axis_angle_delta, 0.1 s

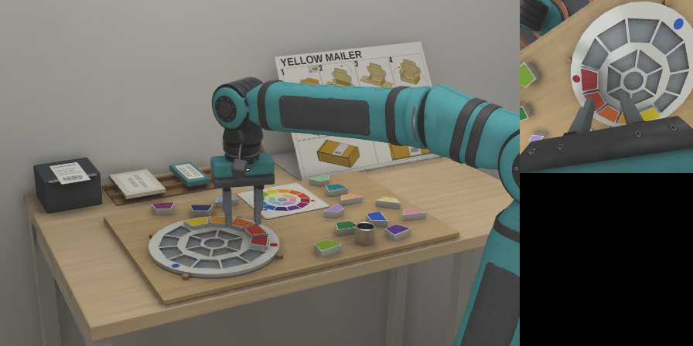R 356 311 63, 0 0 -100, -10 99 0, 44. Camera -981 401 667, 93 -8 -36, -9 -100 0

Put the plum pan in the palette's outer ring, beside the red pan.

position: 5.0 5.0 0.4; rotation: 0.00 0.00 1.00 28.0
